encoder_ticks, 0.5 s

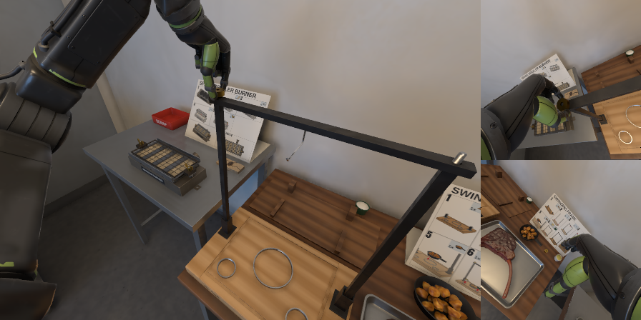R joints 72 140 -64 108 122 -64 -24, 178 -582 1150, 0 0 -100, 100 -9 0, 96, tips 15 -12 123, 21 106 124, 4 106 125, -13 107 122, -28 104 102. L joints 108 39 -61 90 78 -102 40, 513 186 1298, 1 -1 -100, -99 14 -1, 16, tips 17 -26 124, 15 -68 125, 7 -45 69, -10 -42 62, -22 -40 56. Torso joints 458. Base. Head 16 37. Camera 104 22 1441, 77 21 -60, 27 -96 0
2863,3640,1319,3279,3441,1320,1773,96,15,-12,123,21,106,124,4,106,125,-13,107,122,-28,104,102,3275,2490,1350,3068,2935,889,2499,16,17,-26,124,15,-68,125,7,-45,69,-10,-42,62,-22,-40,56,458,0,0,2048,2225,2471

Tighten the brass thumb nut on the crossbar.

2863,3640,1319,3279,3441,1320,1773,96,15,-12,123,21,106,124,4,106,125,-13,107,122,-28,104,102,3275,2490,1350,3068,2936,889,2499,0,11,-38,122,20,-55,122,6,-45,68,-10,-42,61,-21,-40,55,458,0,0,2048,2224,2472
